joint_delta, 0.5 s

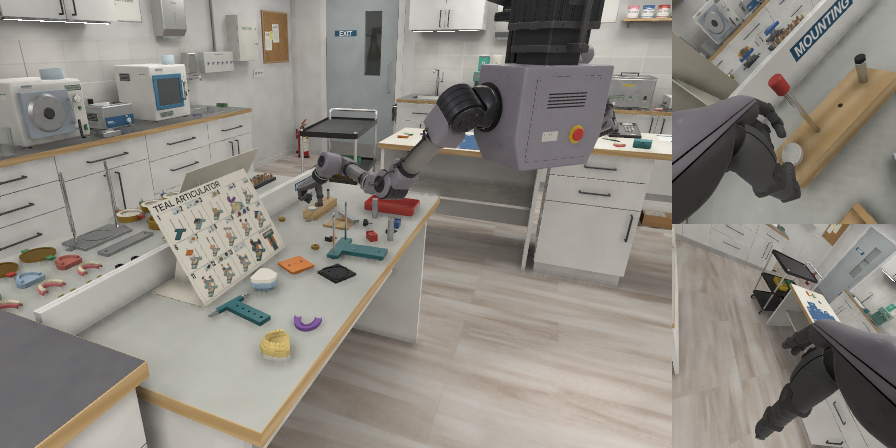R joints 51 53 89 53 -104 -1, 535 -572 419, 0 0 -100, 100 0 0, 96, tips 15 -12 123, 26 105 124, 5 106 125, -16 106 122, -40 102 103. L joints 35 13 59 -6 -60 27, 656 438 53, 0 0 -100, -87 -50 0, 21, tips 16 -21 108, 23 -71 109, 5 -43 74, -11 -40 65, -27 -38 59. Torso joints 733. Base. Camera -962 949 650, 87 -33 -37, -36 -93 0

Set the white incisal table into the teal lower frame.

L501497464494536507506t500503500i501495501r500500500l500500501 B500500500
